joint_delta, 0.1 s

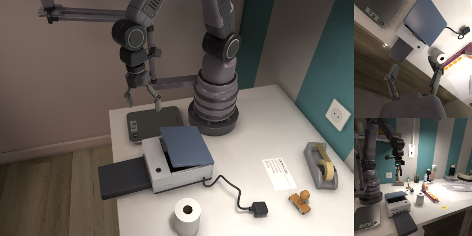R joints 55 17 117 8 47 -34, 218 -277 1043, 7 8 -99, 45 89 10, 70. Camera 776 -284 1525, -71 12 -69, 17 98 0

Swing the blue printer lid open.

R505545472505544567500
